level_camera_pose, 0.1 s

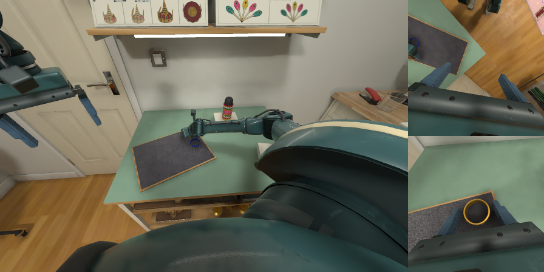R -89 522 599, -33 67 67, 90 0 44, 74. L -317 202 239, 0 100 0, -78 0 -62, 110. Base. Head -38 43. Camera 1353, 0 68 73, 100 0 0
R478631400467567567590500544074 L421551310500600500422500438110 B500500500 E500500

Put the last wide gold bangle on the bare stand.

R478630400467567567590500544054
